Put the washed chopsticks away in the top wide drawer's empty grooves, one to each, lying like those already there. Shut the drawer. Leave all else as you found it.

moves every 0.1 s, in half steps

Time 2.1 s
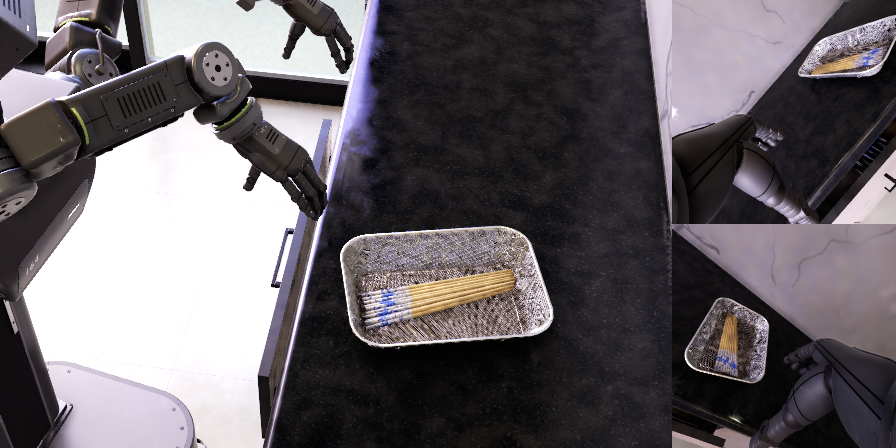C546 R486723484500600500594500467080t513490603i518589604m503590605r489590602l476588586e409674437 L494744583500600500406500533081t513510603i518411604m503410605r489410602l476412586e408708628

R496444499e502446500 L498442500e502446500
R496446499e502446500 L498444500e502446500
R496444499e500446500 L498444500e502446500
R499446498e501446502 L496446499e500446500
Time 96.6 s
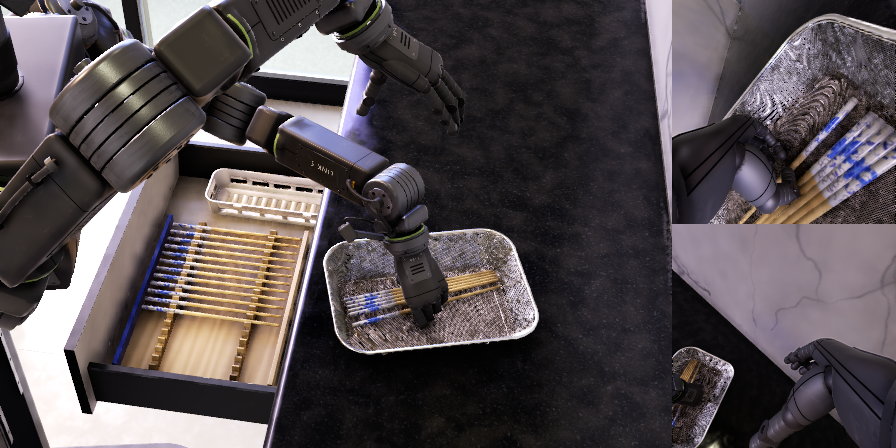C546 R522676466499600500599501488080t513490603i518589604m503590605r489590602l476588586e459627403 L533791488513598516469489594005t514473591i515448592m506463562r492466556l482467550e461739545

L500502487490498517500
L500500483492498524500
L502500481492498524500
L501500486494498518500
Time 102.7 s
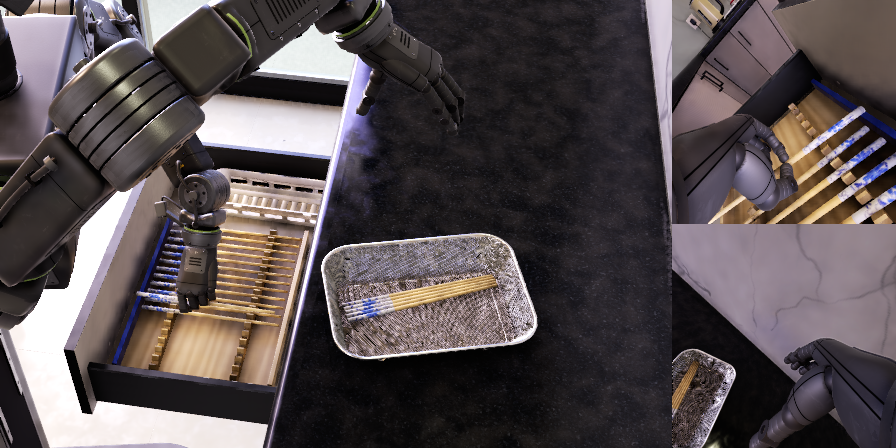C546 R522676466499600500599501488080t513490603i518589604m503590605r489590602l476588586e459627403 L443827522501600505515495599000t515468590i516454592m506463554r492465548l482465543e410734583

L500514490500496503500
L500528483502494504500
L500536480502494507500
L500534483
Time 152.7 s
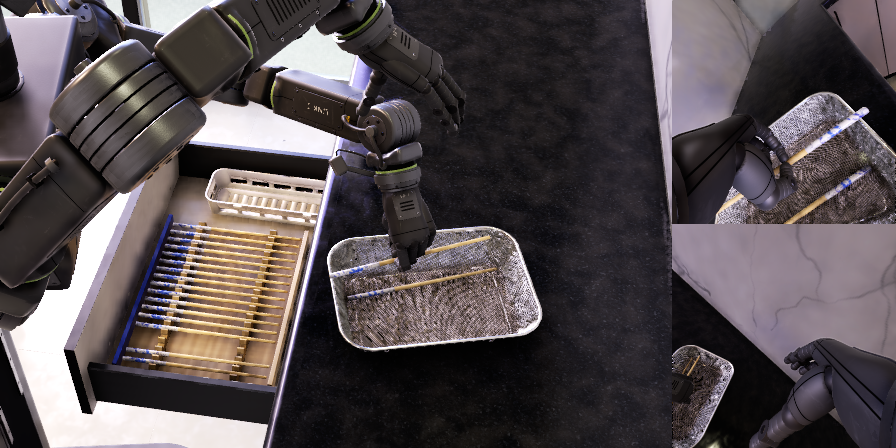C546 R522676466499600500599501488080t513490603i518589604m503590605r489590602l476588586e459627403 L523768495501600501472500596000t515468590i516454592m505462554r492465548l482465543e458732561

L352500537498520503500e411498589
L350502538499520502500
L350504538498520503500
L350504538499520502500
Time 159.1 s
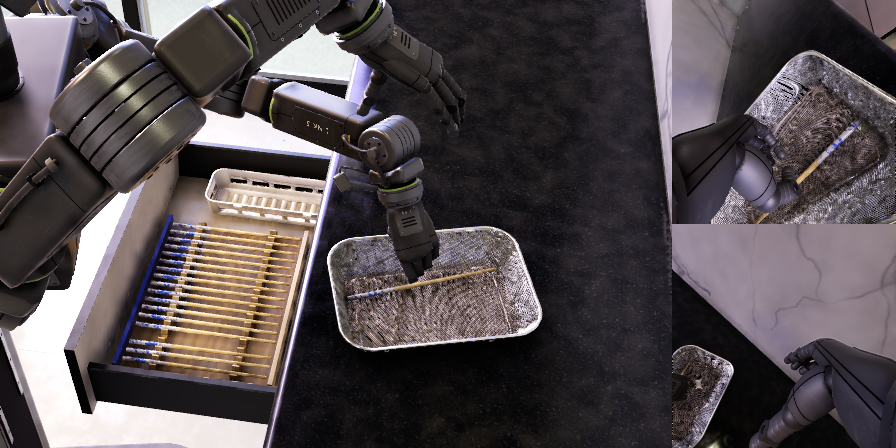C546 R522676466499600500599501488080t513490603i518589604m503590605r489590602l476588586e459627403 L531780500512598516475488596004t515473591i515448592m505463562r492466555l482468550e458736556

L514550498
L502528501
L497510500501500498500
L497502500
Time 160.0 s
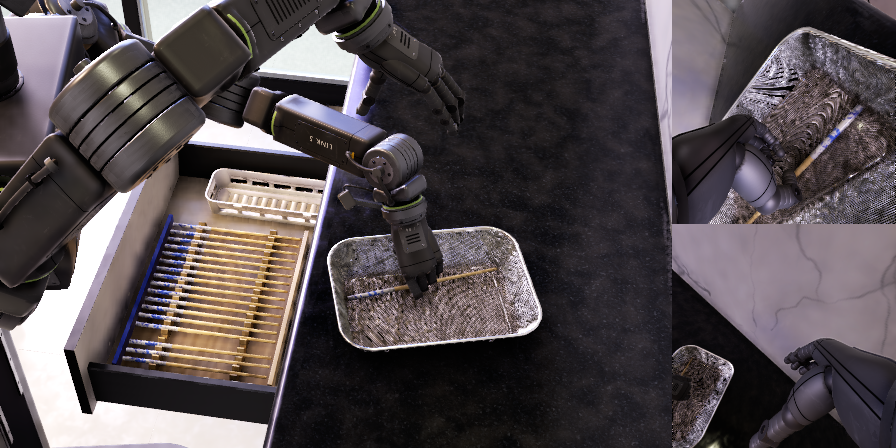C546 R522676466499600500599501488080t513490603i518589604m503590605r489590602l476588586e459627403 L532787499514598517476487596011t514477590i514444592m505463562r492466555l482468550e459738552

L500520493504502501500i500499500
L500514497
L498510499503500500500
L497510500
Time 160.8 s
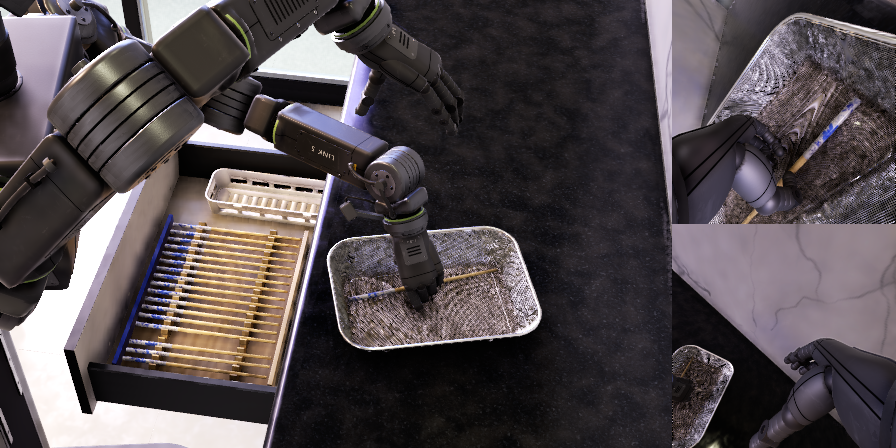C546 R521676466499600500599501488080t513490603i518589604m503590605r489590602l476588586e459627403 L532791498514597519476485596012t514478590i515444591m505463562r492466555l482468550e460738550

hold
Li499498502
L500504500t500495500i500503501
L503504500
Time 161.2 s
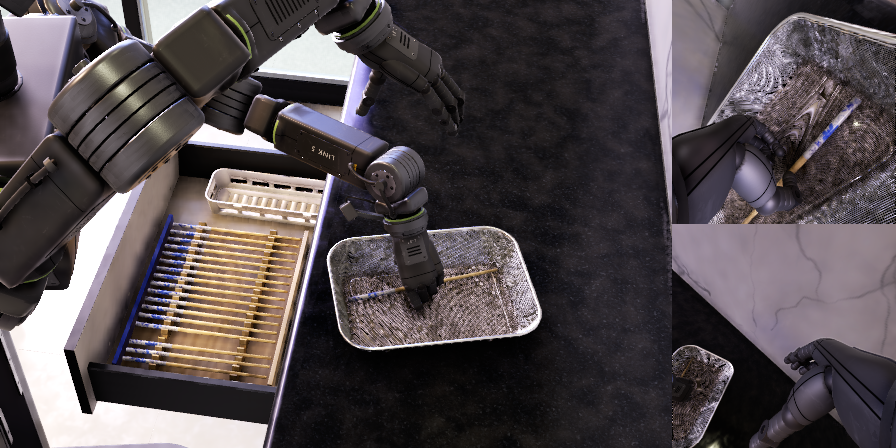C546 R521676466499600500599501488080t513490603i518589604m503590605r489590602l476588586e459627403 L533791498514597519476485596011t514477591i515445591m505463562r492466555l482468550e460738550

L507506498502500501500t501499500i500500501
L508504496499498504500t501498499i500501500m500500499r500500499l500499499
L507504498490498510500t501497498i500501500m500500497r500500497l501500498
L504502498478498519500l501500498
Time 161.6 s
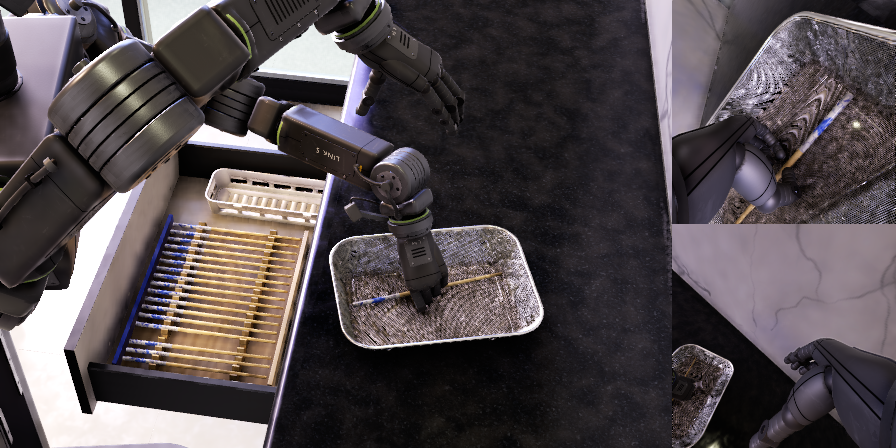C546 R521676466499600500599501488080t513490603i518589604m503590605r489590602l476588586e459627403 L534792498511598517476486596005t515473590i515449589m505463561r492466554l482467549e461738548

L502500501474498518500t500497499i500501501m500500497l501500498
L500498500480498513500t500498500i500501501m500500497r500500498l500500498
Lt500498500i500502500r500500498l500500498
Lt500502502i500498502m500501503r499500503l500500501
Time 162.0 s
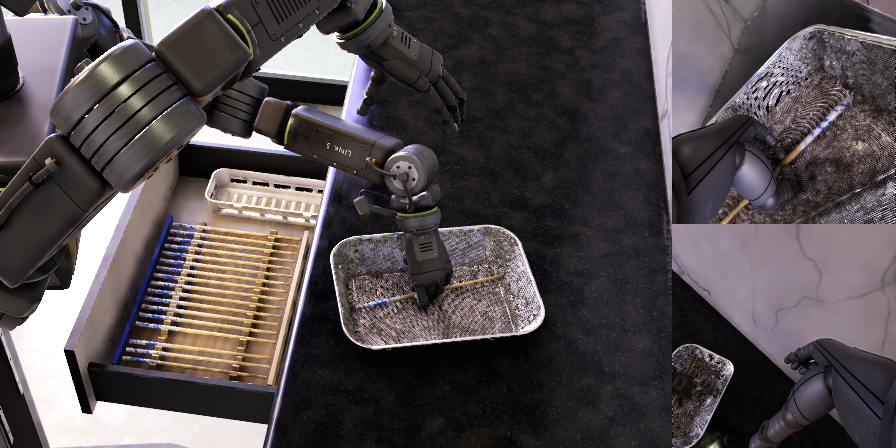C546 R522676466499600500599501488080t513490603i518589604m503590605r489590602l476588586e459627403 L534792498503600506476495597001t515470589i515451590m506463557r492466552l483467547e462738547

Lr499499503l500500502
hold
Li499498501m500499503r500500502l500500502
hold
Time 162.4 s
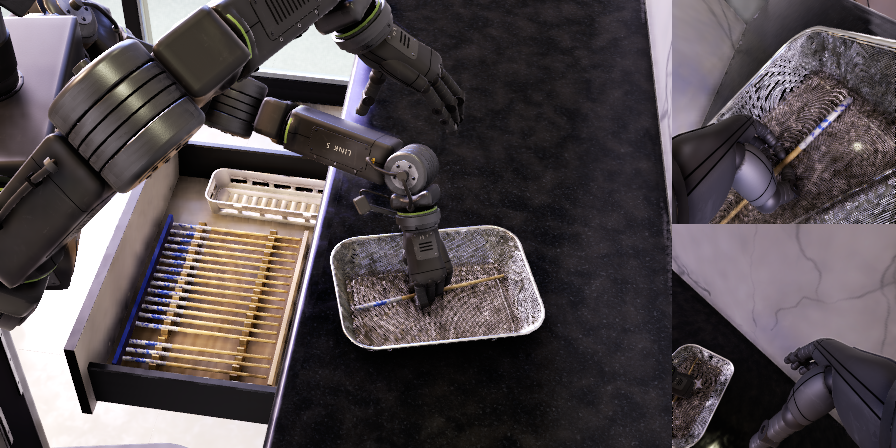C546 R521676466499600500599501488080t513490603i518589604m503590605r489590602l476588586e459627403 L534792497503600505476495597003t515472591i515449591m506464561r491466555l482467549e462738547

Lt500496500i500502501
L498502496493496502500t500494500i501504501
L498504493489492504500i501505500
L496504495489492504500t500496500i501505500
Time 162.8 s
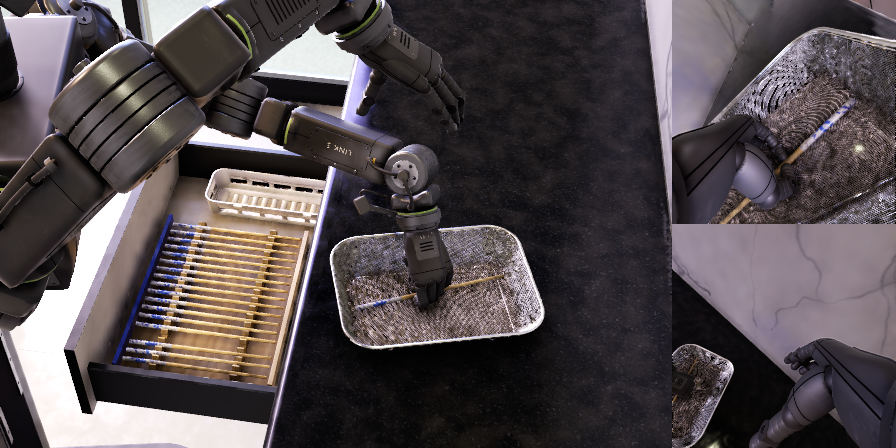C546 R522676466499600500599501488080t513490603i518589604m503590605r489590602l476588586e459627403 L534792497502600503474498597000t515468591i516452592m506463563r492466556l482467550e462738546

Lt500501499i499500500
Lt500499498i500502499m500500499r500500499
L498502499t500497497i500503498m500500497r500500497l500500498
L498494499
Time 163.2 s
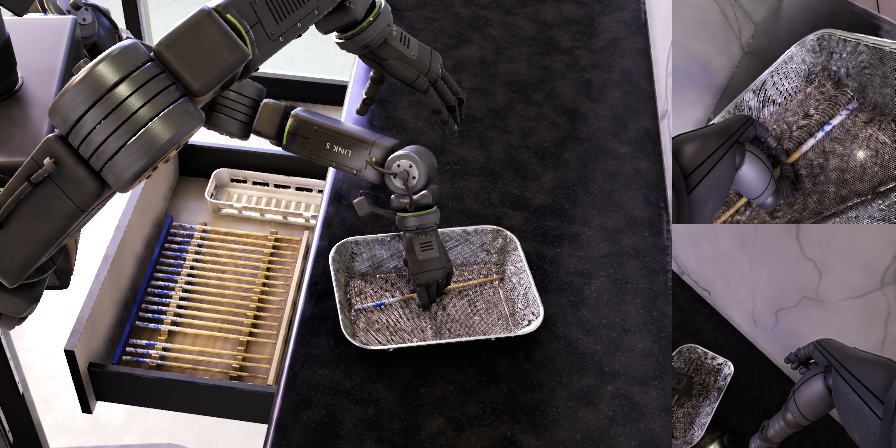C546 R522676466499600500599501488080t513490603i518589604m503590605r489590602l476588586e459627403 L534792496500600500472500596000t515468590i516454591m506463562r492466555l482467549e462739546

L498486499m500500497l501500498
L497474500i501503499m500500497r500500498l501499498
L497464500r500500498
L497452500m500500497r500500498l500500498
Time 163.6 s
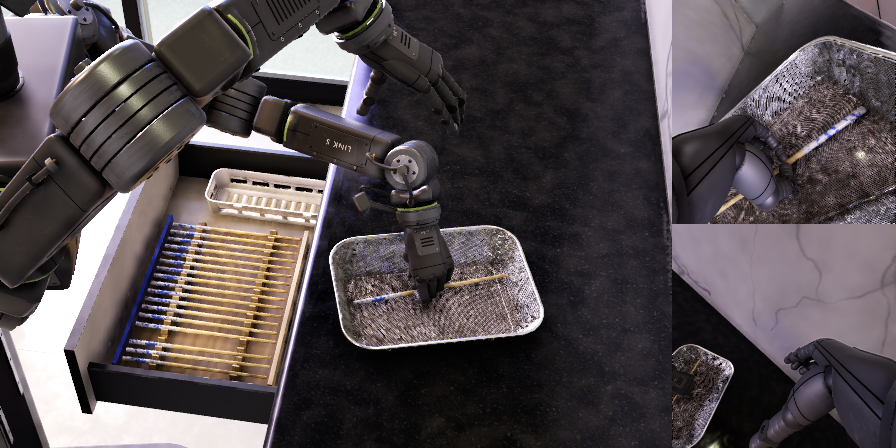C546 R522676466499600500599501488080t513490603i518589604m503590605r489590602l476588586e459627403 L534789497500600500472500596000t514468589i516454591m506463558r492466552l483466547e462738548

L498448499
L498460499t501496499i500504498m500500497r500500498l500500498
L498478499
hold
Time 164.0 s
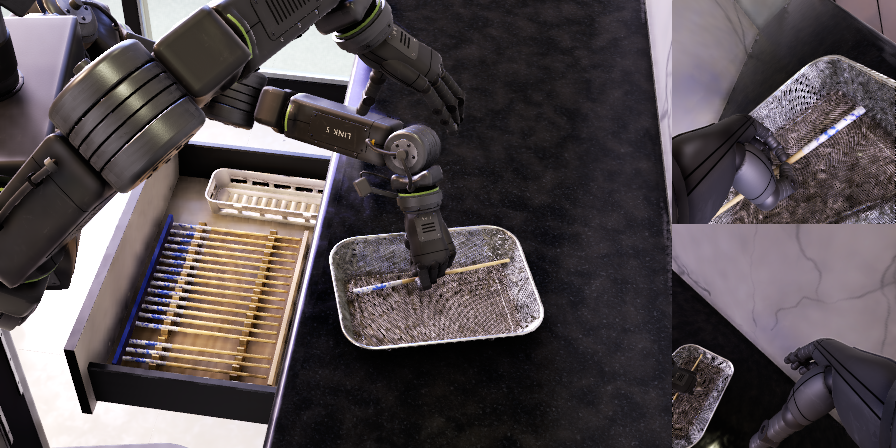C546 R522676466499600500599501488080t513490603i518589604m503590605r489590602l476588586e459627403 L534782497500600500472500596000t515468590i516454591m506463555r492466550l482467545e462736550

Lm500499499r500499498l500499499
hold
L496494499
L493474500
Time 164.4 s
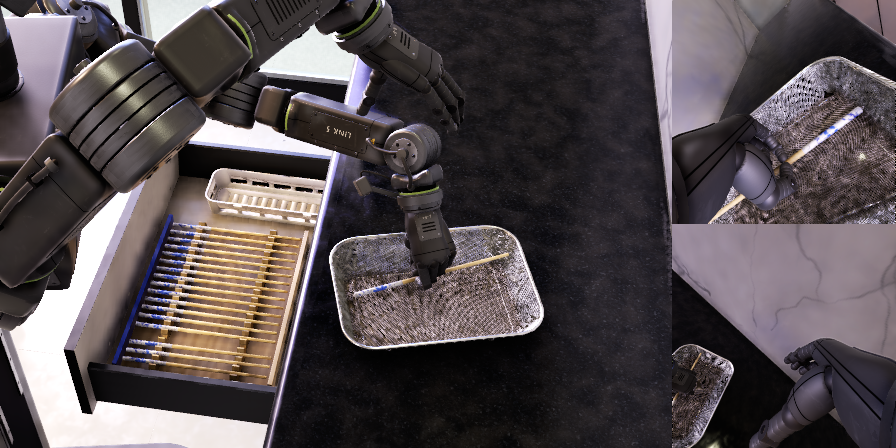C546 R522676466499600500599501488080t513490603i518589604m503590605r489590602l476588586e459627403 L534781496500600500472500596000t515468590i516454591m506462554r492465548l482466544e462736550

L486450502
L465428506500502500500e494472548
L439424515500506500500r500499499e484460575
L403444523500512500500e462462594
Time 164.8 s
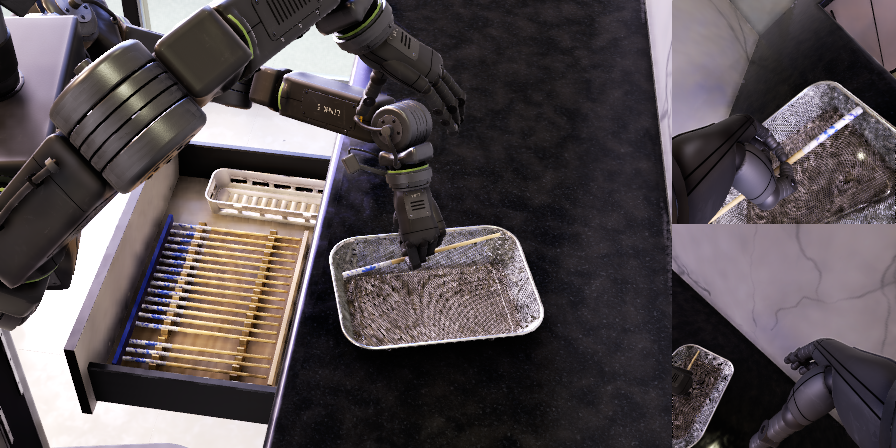C546 R522676466499600500599501488080t513490603i518589604m503590605r489590602l476588586e459627403 L528770498501600500474500597000t515468590i516454591m506462554r492465548l482466544e461732557

L376472529499516502500e437478595
L357494531498516503500
L352500532498518503500
L352502532498518503500
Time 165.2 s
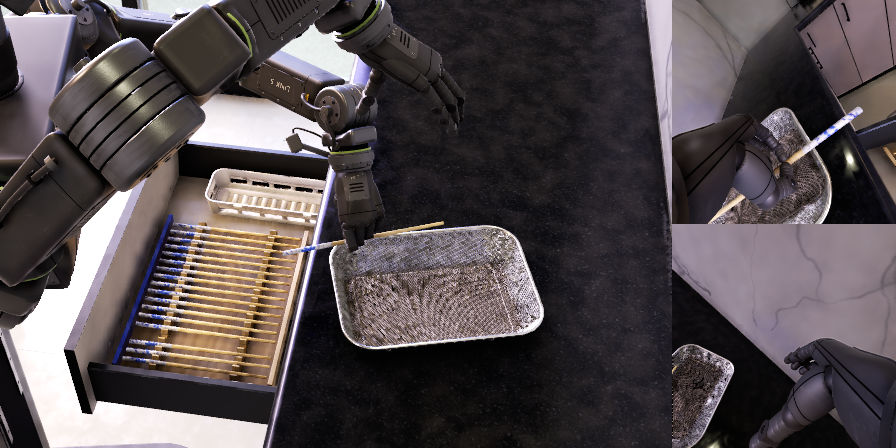C546 R521676466499600500599501488080t513490603i518589604m503590605r489590602l476588586e459627403 L505768503501600500483501599000t515468590i516454591m506462554r492465547l482466544e448729573

L350502533499518502500
L350504533499518502500
L350504533499518502500
L353508533498518503500
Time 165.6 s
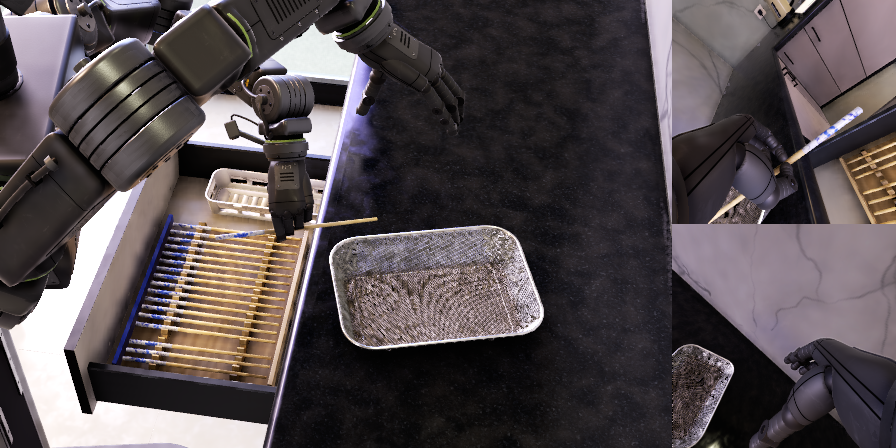C546 R522676466499600500599501488080t513490603i518589604m503590605r489590602l476588586e459627403 L480769509501600499493501600000t515468590i516454591m506462554r492465547l482466544e432724585

L359518532498518503500
L370540528499518502500
L382562524499518502500
L402592521499516502500
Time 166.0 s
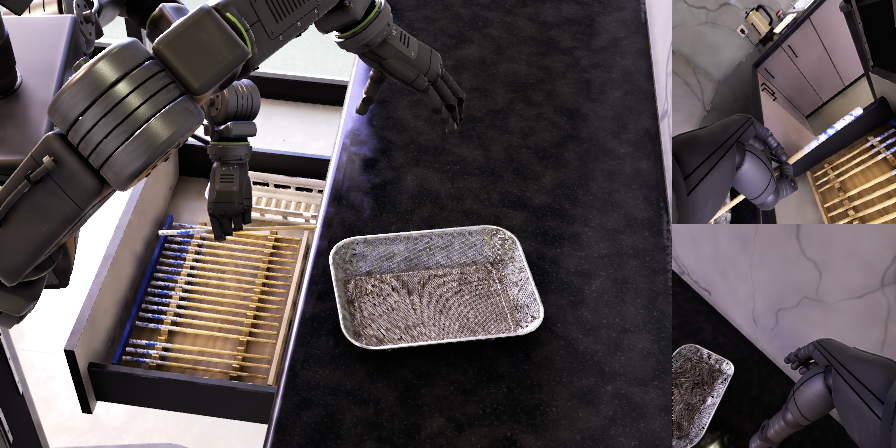C546 R521676466499600500599501488080t513490603i518589604m503590605r489590602l476588586e459627403 L458776514501600498503502600000t515468590i516454591m506462554r492465547l482466544e418714593

L422612517499514502500
L442628511499512502500
L456636509500510500500
L464642508500508500500
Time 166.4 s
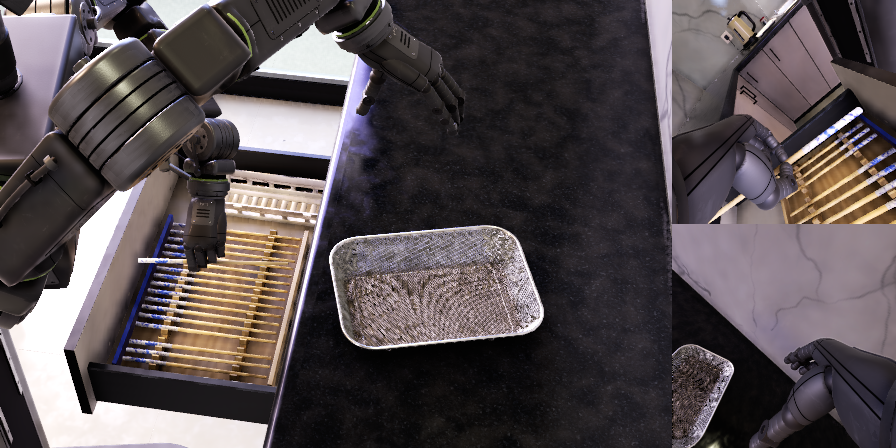C546 R522676466499600500599501488080t513490603i518589604m503590605r489590602l476588586e459627403 L449798517500600496510504599000t515468590i516454591m506462554r492465547l482466544e413719592

L468642506502508501500
L472630504
L476612502501506498500
L482586504501504498500
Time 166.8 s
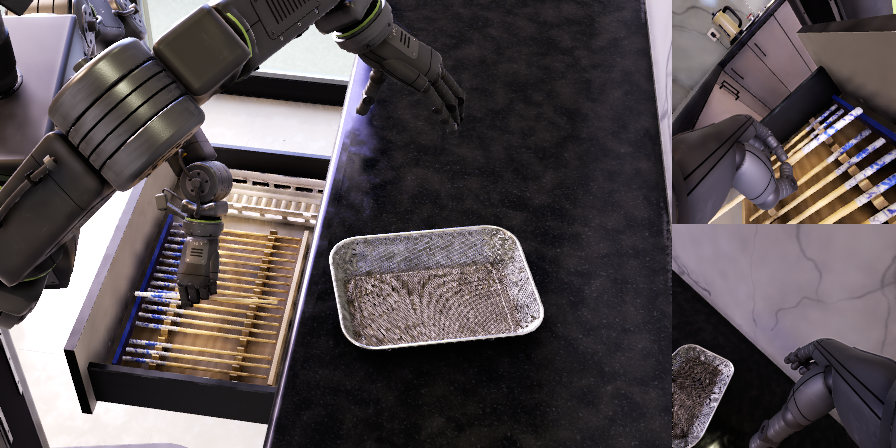C546 R522676466499600500599501488080t513490603i518589604m503590605r489590602l476588586e459627403 L444821517499600496514504599000t515468590i516454591m506462554r492465547l482466544e412731585

L486564502501504498500
L492536501t501497499i501505497
L496516499
hold
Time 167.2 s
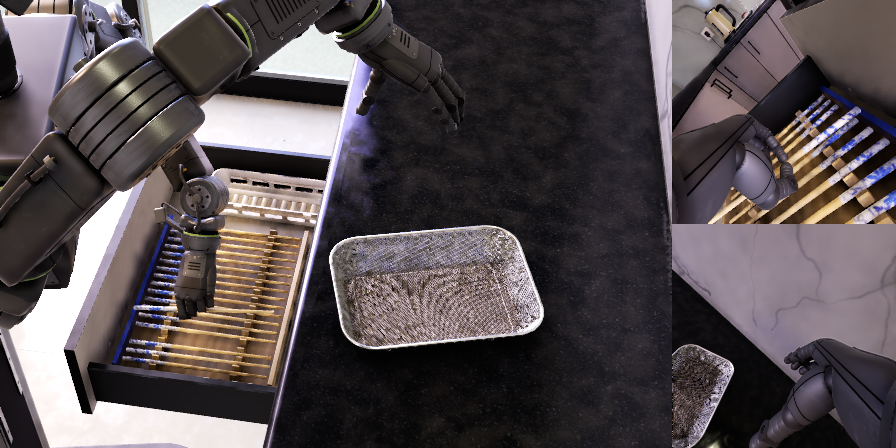C546 R522676466499600500599501488080t513490603i518589604m503590605r489590602l476588586e459627403 L443827518500600497515503599000t515468590i516454591m506462554r492465547l482466544e411735582

hold
hold
L499510482501502506500
L498524466502506511500
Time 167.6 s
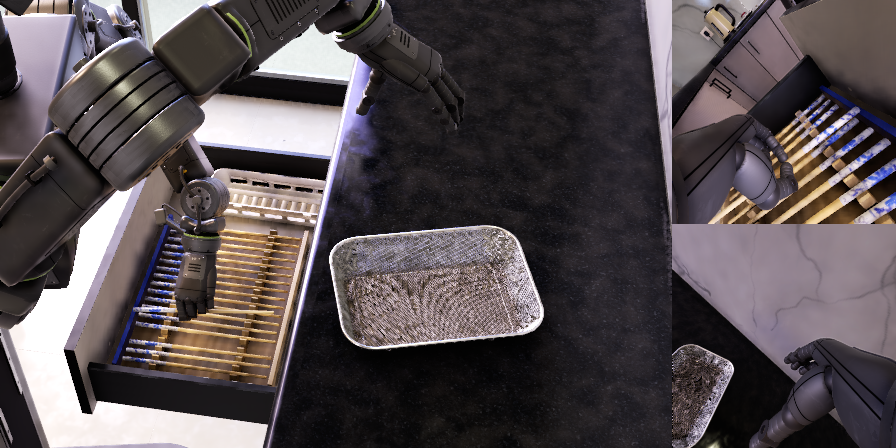C546 R521676466499600500599501488080t513490603i518589604m503590605r489590602l476588586e459627403 L443828517498600497516503599000t515468590i516454591m506462554r492465547l482466544e411736582

L498534456502508517500
L497534458504508515500
L498530469502504511500
L497528480501502506500
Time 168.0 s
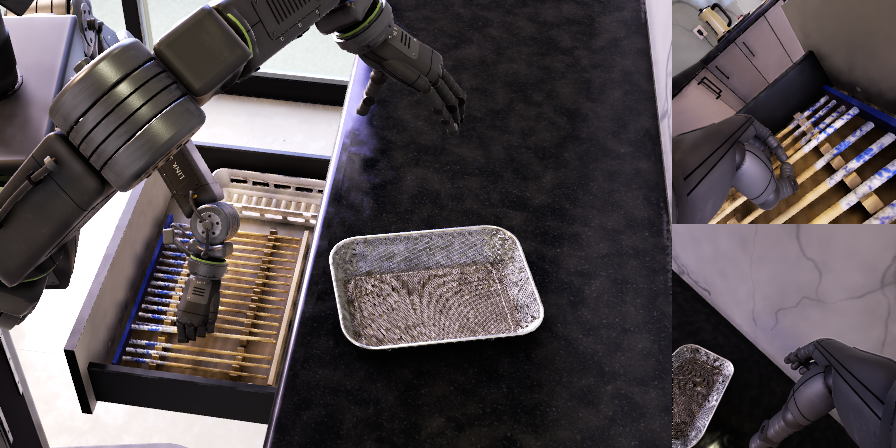C546 R522676466499600500599501488080t513490603i518589604m503590605r489590602l476588586e459627403 L442834510490599498519504598000t515468590i516454591m506462554r492465547l482466544e415743575

L499524492
L500522497
hold
L500508500
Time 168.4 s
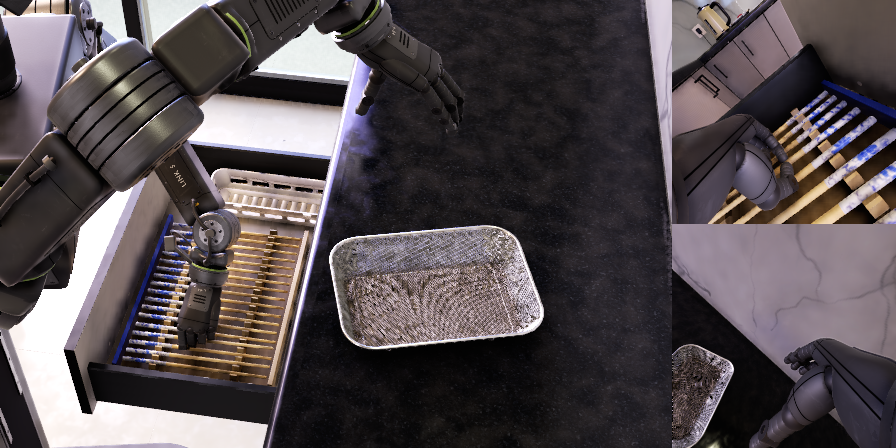C546 R521676466499600500599501488080t513490603i518589604m503590605r489590602l476588586e459627403 L442836510489599498519504598000t515468590i516454591m506462554r492465547l482466544e416745572

hold
hold
L499508502t500498500i501503498
Lt500499500i500501499
Lt500501500i500499500
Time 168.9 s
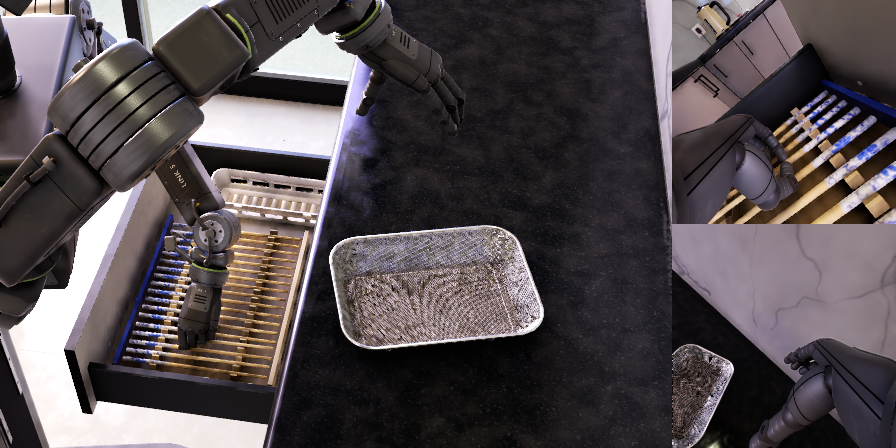C546 R521676466499600500599501488080t513490603i518589604m503590605r489590602l476588586e459627403 L442837510489599499519504598000t516468589i516454591m506462554r492465547l482466544e416745572

L497502500t500502500
L498490503t500503501i500498501
L498476506t500504501i500497501
L500458507500498500500i499496500
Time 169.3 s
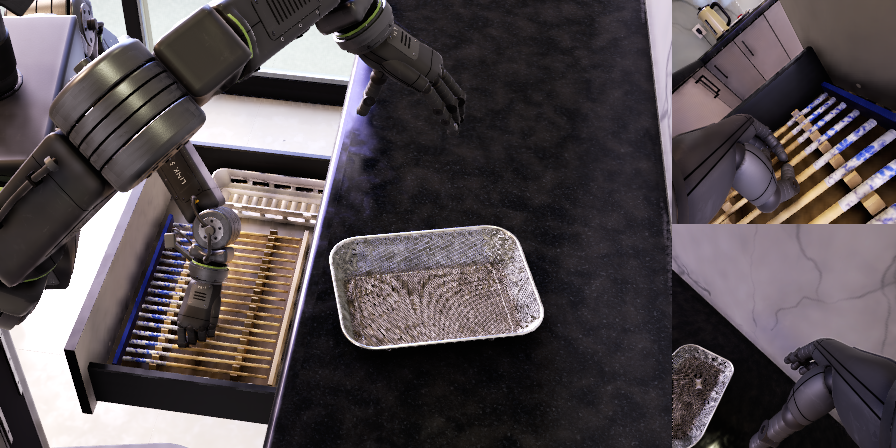C546 R522676466499600500599501488080t513490603i518589604m503590605r489590602l476588586e459627403 L442835510489599498519504598002t516471590i516451591m506462554r492465547l482466544e416744573

L502444511501494498500t499502500i499497500m500501504r500502502l500500501
L506422522504486495500i499498500m500500505r500501505l500501505
L509404534506478492500t499501501m500500505r500501504
L512388544507472490500m500500505r500500503l500500503
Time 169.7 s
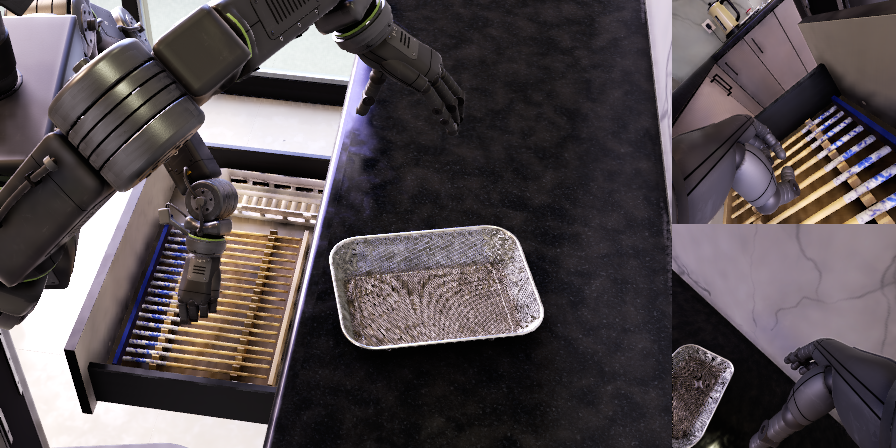C546 R522676466499600500599501488080t513490603i518589604m503590605r489590602l476588586e459627403 L444821515493600500511501599005t515473590i515449591m506463559r492466552l482467548e414736581

L514382545507468490500m500501503r500500502l500500501
L514380545507466490500m500501503l500500501
L512384544506468492500r500500502
L510400537506472492500
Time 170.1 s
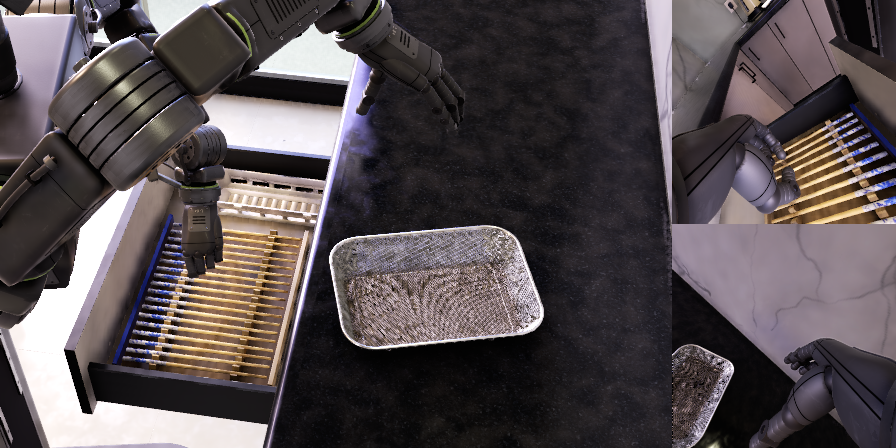C546 R522676466499600500599501488080t513490603i518589604m503590605r489590602l476588586e459627403 L447801523498600504491496600004t515473591i515449591m506464562r492466554l482467549e410719592

L507422528505480494500r500500502l501501501
L504452515502488497500
L501476506501494498500
hold
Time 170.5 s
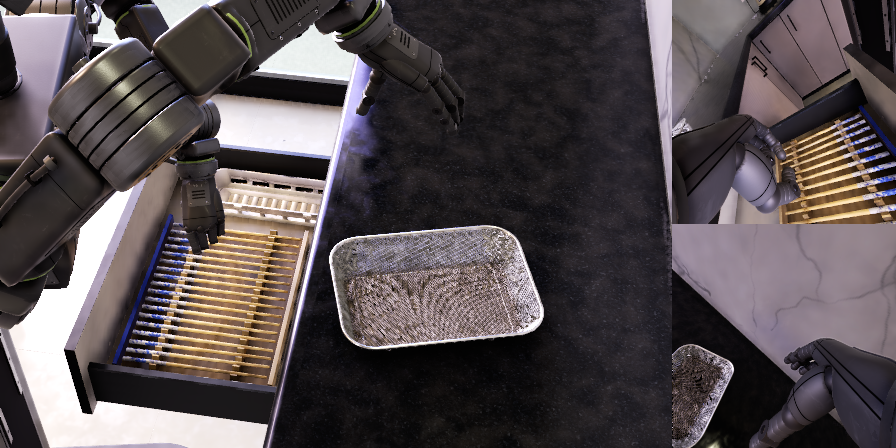C546 R522676466499600500599501488080t513490603i518589604m503590605r489590602l476588586e459627403 L448793526499600505484495599004t515473591i515449591m506464562r492466555l482467550e409708596

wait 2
Li500499501
Lt500503503i499496505m499500503r500500501
Lt500513510i498484512m499496518r500502510l500501503
Lt499526514i499472513m497477537r498490534l500499522
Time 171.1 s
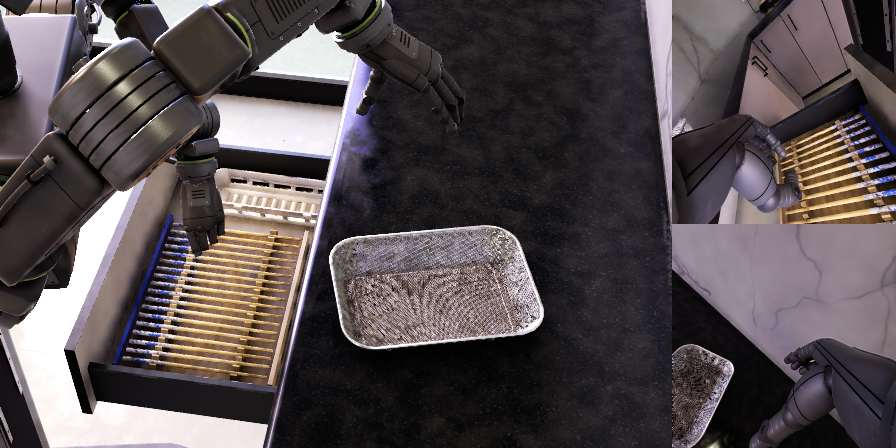C546 R522676466499600500599501488080t513490603i518589604m503590605r489590602l476588586e459627403 L448793526499600505484495599017t515480597i513439601m505463573r492468561l482468552e409707596

Lt500529510i501469507m497456538r497463545l497480539
Lt499526502i504481501m498455524r497448536l494450534
Lt499515498i504490498m501471508r499456515l494446515
Li503496499m501483500r501475501l496464497
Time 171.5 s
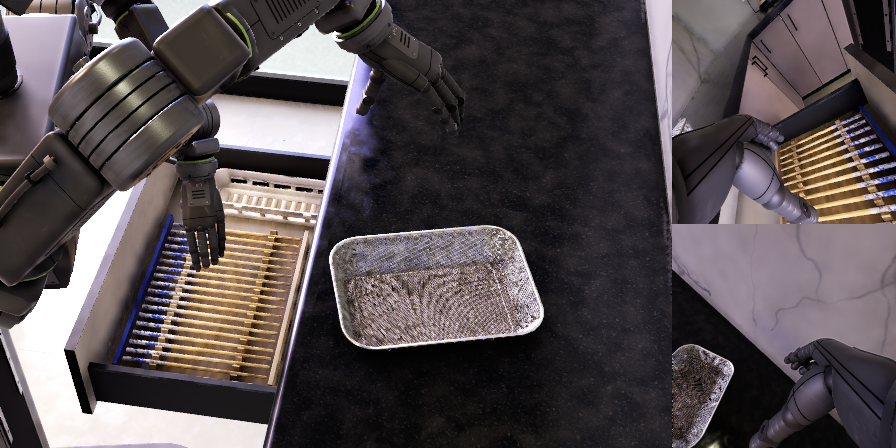C546 R522676466499600500599501488080t513490603i518589604m503590605r489590602l476588586e459627403 L448793526500600505484495599081t513509603i517412604m503417606r489418604l477420590e409708596

Lr501488498l500489496
Ll500495497
Lr500497499
hold
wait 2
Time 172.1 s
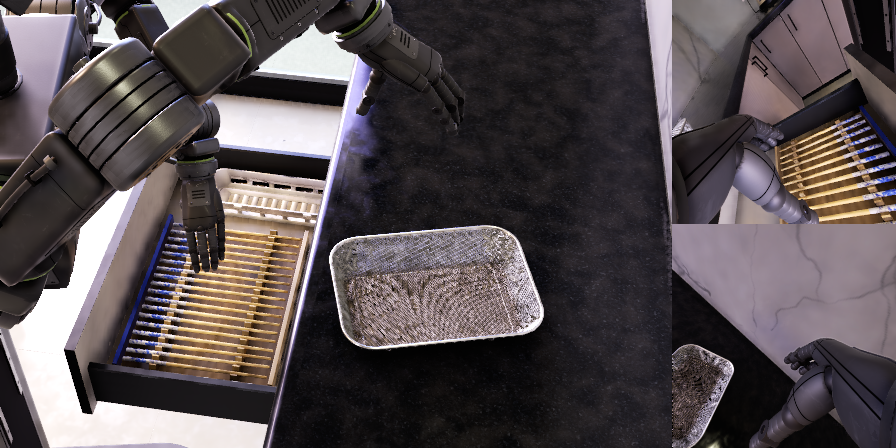C546 R522676466499600500599501488080t513490603i518589604m503590605r489590602l476588586e459627403 L448793526500600505484495599081t513511603i518411604m503410605r490410602l477415587e409708596

L483500510498494499500t500489501i500505501m500506500r500506500l500506503
L465500524497488498500i500511501m500512500r500511500l500510504
L438500543494480498500t499490501i500513501m500513500r500512500l500505502
L421500556492474497500t499492500i500510500m500507500r500510500l500503501
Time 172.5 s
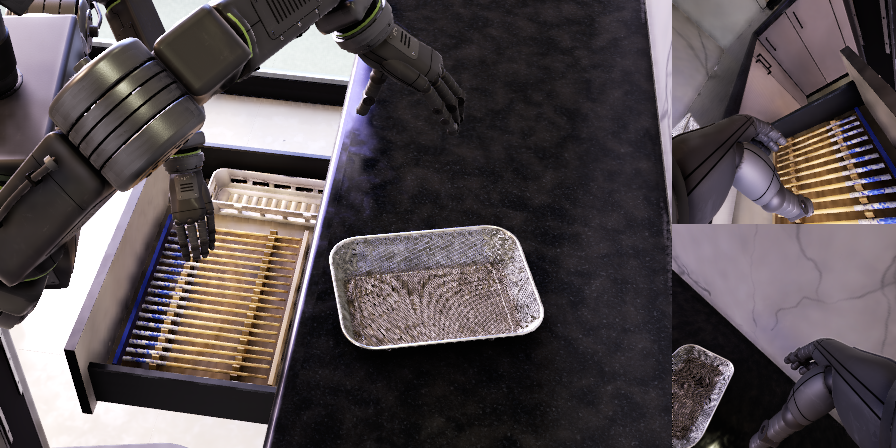C546 R522676466499600500599501488080t513490603i518589604m503590605r489590602l476588586e459627403 L441794531500600503476497597065t513500604i518423605m503422605r490421602l477423590e408701597

L423500553492476497500i500505500m500505500r500505500l500501501
L436500542492480497500t500495500i500501500m500501500r500503500
Re500500503 L449498532494484498500t501491500i500503500m500504500e480464500
Re502500504 L451498529497484498500t500500501i500501500m500502500e466476499
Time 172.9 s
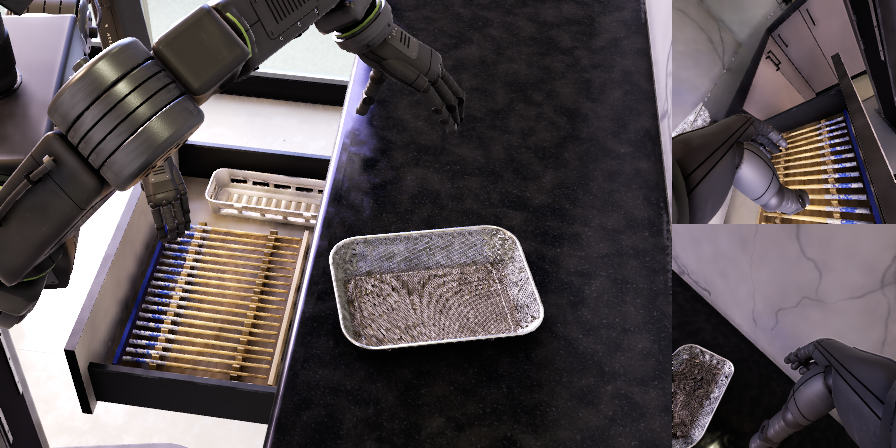C546 R522676466499600500599501488080t513490603i518589604m503590605r489590602l476588586e459627403 L431794538502600498464502593053t513492604i517427605m503426605r490425602l477424591e407689598

L443498533495482496500e461474498
L425500544492476497500t500504500e465472496
L407502558491472498500e475468496
L399502565490470497500
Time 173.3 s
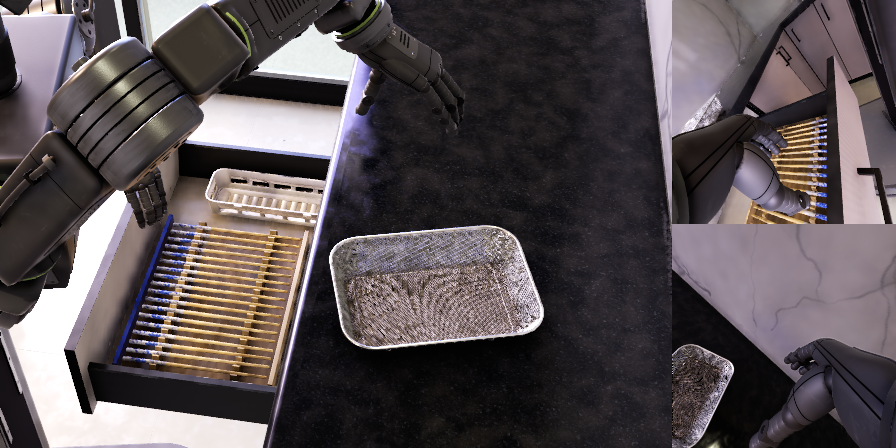C546 R521676466499600500599501488080t513490603i518589604m503590605r489590602l476588586e459627403 L419794547505600495452507587056t513495604i517427605m503426605r490425602l477424591e401684598

L401504566491468496500
L403506563489468494500
L416518552489466492500
L431534536487464488500
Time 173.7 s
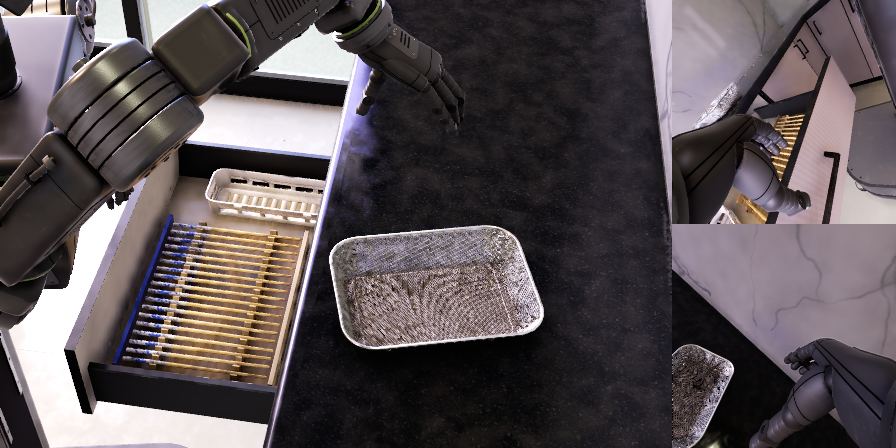C546 R522676466499600500599501488080t513490603i518589604m503590605r489590602l476588586e459627403 L403796557510599489436515575056t513495604i517427605m503426605r490425602l477424591e400684598

L451554519483464482500
L465570504483462480500
L476572495483466480500
L484562491486470482500e493614472
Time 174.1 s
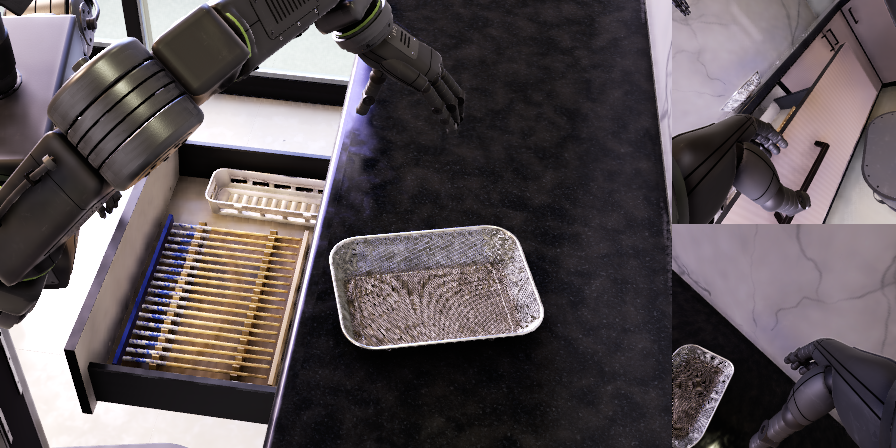C546 R522676466499600500599501488080t513490603i518589604m503590605r489590602l476588586e459627403 L398807558524595482424530558056t513495604i517427605m503426605r490425602l477424591e403705596

L490544490490480487500e485574476
L493524492495488494500
hold
hold
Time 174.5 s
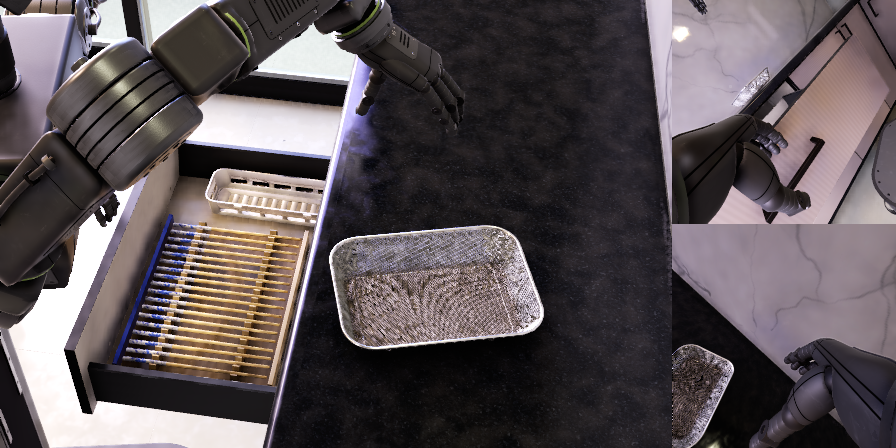C546 R521676466499600500599501488080t513490603i518589604m503590605r489590602l476588586e459627403 L397811557530593481422535551056t513495604i517427605m503426605r490425602l477424591e401715593

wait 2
L500498497
L501502496500498497500
L502510494498494496500
L505522494496488492500e486534485
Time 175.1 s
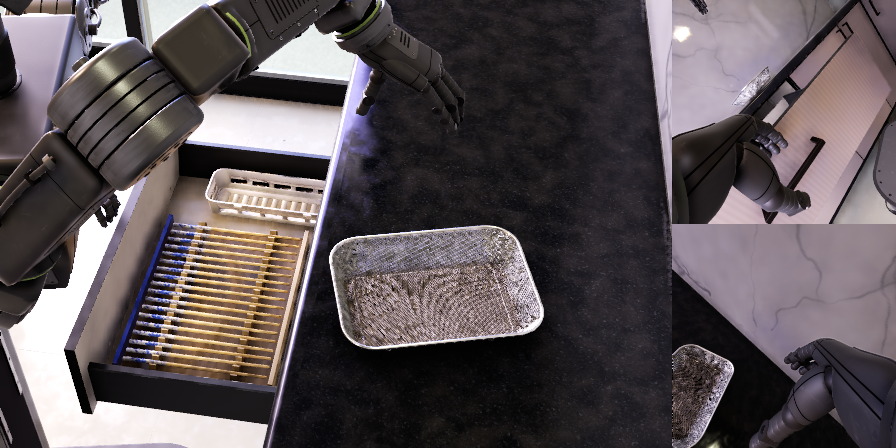C546 R522676466499600500599501488080t513490603i518589604m503590605r489590602l476588586e459627403 L397811557531593481421536550056t513495604i517427605m503426605r490425602l477424591e401716593

L510534490492482487500e471546476
L511544488492478484500e448552466
L510550487492478484500e436554459
L506550492495480486500e435548457
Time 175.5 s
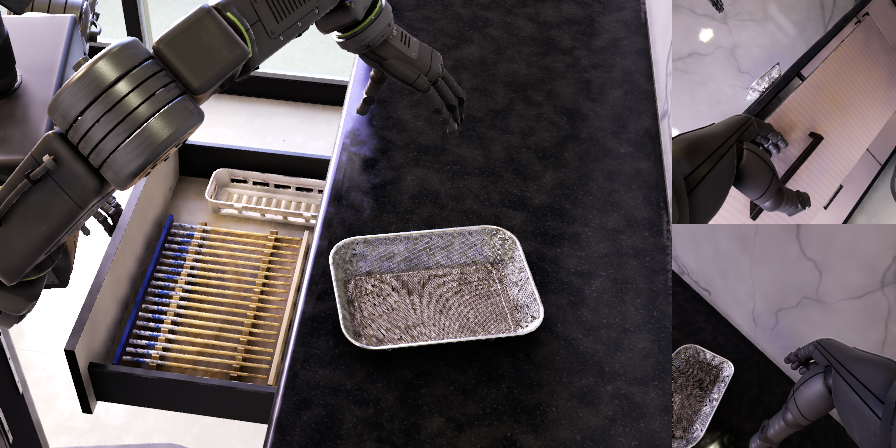C546 R522676466499600500599501488080t513490603i518589604m503590605r489590602l476588586e459627403 L400818555540589480420545539056t513495604i517427605m503426605r490425602l477424591e394724588

L502548494e447542461
L500546497e462536464
L501544498e471534468
L522536497e488524479
